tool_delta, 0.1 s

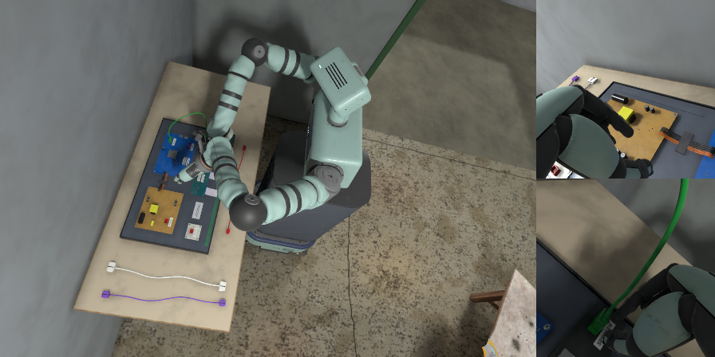R -8 1082 703, -17 99 1, 7 0 100, 7, tips 13 27 104, 13 55 105, 5 38 53. L -91 1012 465, -31 92 25, 61 -1 79, 16, tips 12 -19 104, 13 -60 105, 5 -36 62. Base. Camera 1960, 19 88 43, 98 -21 0

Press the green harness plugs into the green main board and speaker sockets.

R490497462522491504508t500493500i500504500m500500503 L499501500500500500499t500499500i500500500m500500500 B500500500
